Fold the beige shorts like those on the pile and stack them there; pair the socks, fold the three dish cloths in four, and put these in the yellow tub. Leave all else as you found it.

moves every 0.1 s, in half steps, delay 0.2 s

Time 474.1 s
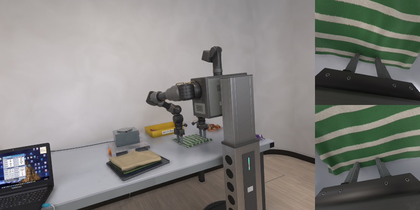C507 R591638664500600500461500592043e632535693 L535638640500600500539500408039e487533629

R500504500500500500490 L500504500500500500490
R500506500500500500490 L499506502500500500490
R502506501501500498490 L499506502500500500490
R502504501501500498491 L500504500500500500490
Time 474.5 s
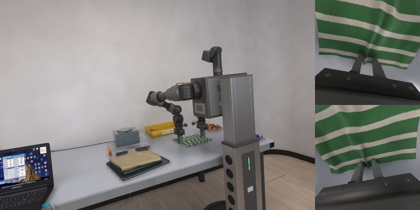C507 R591638663500600500461500592024e632535693 L535638640500600500539500408028e487533629

R501504503500500500493 L500504500500500500491
R499506502500500500495 L500506500500500500495
L500506500500500500495
L500506500500500500495
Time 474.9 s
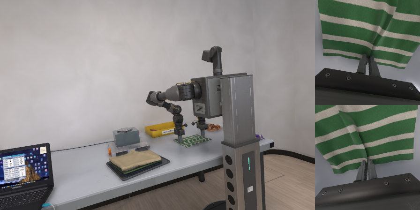C507 R591638663500600500461500592006e632535693 L535638640500600500539500408010e487533630

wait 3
L498504499
R500504500
L498506499
hold
R500506500
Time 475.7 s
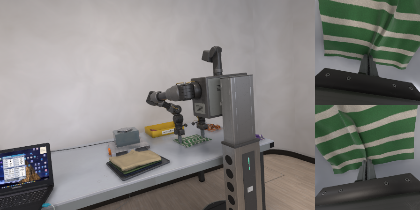C507 R591638663500600501461500592003e632535693 L535638640500600500539501408003e487533630

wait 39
R502490501 L498490499
R501472503 L498474499
R499450502497502501500 L499452502
R499436502 L498438499498500499500
R498430504500498500500 L499430502498498499500
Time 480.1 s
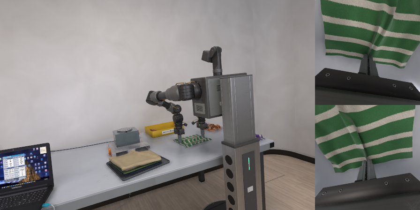C507 R591636664500600500461500592003e632534694 L535636640500600500539500408003e486531629

R497432507500494500500 L497432503499494502500
R494434513500492500500e504440500 L494434504499492502500
R490436517498490499500 L492436507500492500500
R485438524498490499500 L492436507500492500500
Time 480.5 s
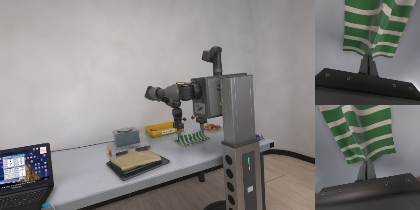C507 R591623664500600500460500592003e634524695 L534623640500600500541500409003e485521629

R480438528500490500500 L491436509500490500500e495442487
R478438534500492500500 L489438510498490499500
R478442534500492500500 L489442510498490499500
R479452530500492500500 L491454509
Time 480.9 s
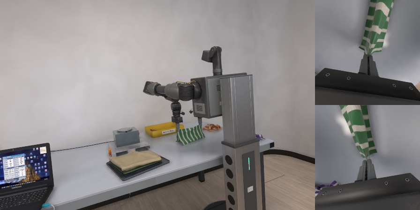C507 R588610669500600499454500589003e635512695 L533610642500600500546500411003e483510626

R485468524 L494468508500496500500
R491484514 L496486505
hold
L500500500
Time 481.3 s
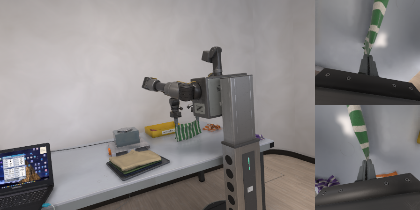C507 R584600675500600499450501586003e636505694 L531600644500600499550499414003e482502623

hold
hold
hold
hold
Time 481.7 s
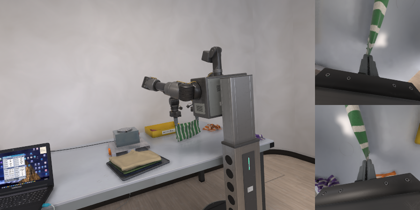C507 R583599676500600499450501586003e636504694 L531600644500600499551499414003e481501623

hold
hold
hold
hold
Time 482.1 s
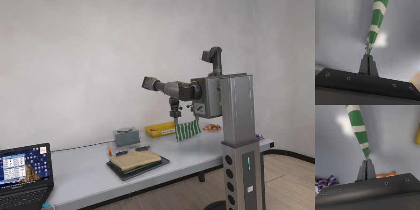C507 R583599676500600499450500586003e636504694 L531600644500600499551499414003e481501623

hold
hold
hold
hold
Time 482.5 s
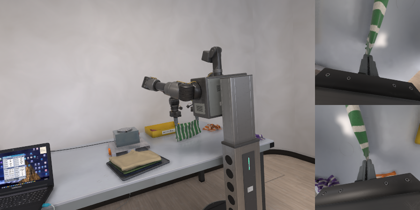C507 R583599676500600499450500586003e636504694 L531600644500600499551499414003e482501623

hold
hold
hold
R491500509500494500500 L495500502500494500500
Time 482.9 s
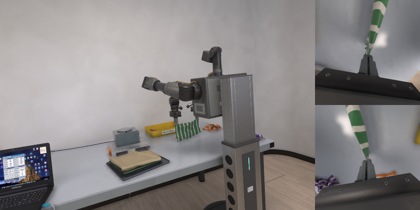C507 R583600676500600499450500586003e636504694 L531600644500600499551499414003e482501623

R481500518500490500500 L489500506500490500500
R467502529500486500500e476492491 L481500509500488500500
R459502536500484500500e468492487 L475500511502486501500
R455500541502482501500e465496486 L475500511502482501500
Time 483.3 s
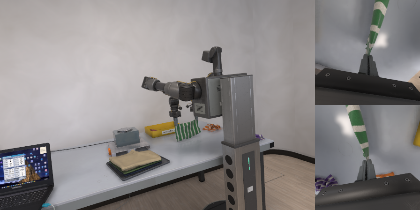C507 R582599677500600499447500585003e634504693 L530600645500600499554499416003e481502622

R455500539502482501500e465502486 L475500511500482500500
R455500539502484501500e461502484 L477498511500482500500
R455500541502484501500e459506483 L476498513500484500500
R454502538500484500500 L479500512500484500500
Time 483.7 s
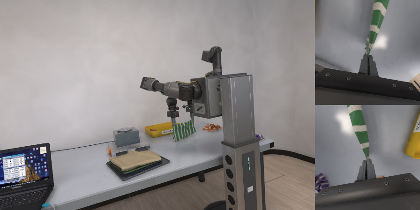C507 R573600685500600500437500578003e628504691 L525600647500600500563500422003e478502620

R452502537500482500500 L479502512500484500500
R452502537502482501500 L479502512502482501500
R454502538502484501500 L478502514502482501500
R448502540500484500500 L477502516500482500500
